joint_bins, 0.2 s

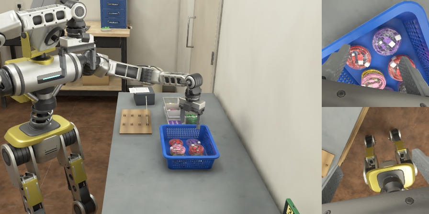R joints 140 11 -89 92 -40 97 -95, 278 22 419, 0 0 -100, 0 -100 0, 110. L joints 46 62 -32 78 -113 103 -82, 451 484 105, -1 0 -100, 100 8 -1, 77. Torso joints 447. Base. Camera 1290 -627 805, -62 67 -41, 72 69 4

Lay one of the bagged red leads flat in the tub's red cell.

128 128 128 128 128 128 128 255 153 100 115 103 111 132 128 179 128 128 128 128
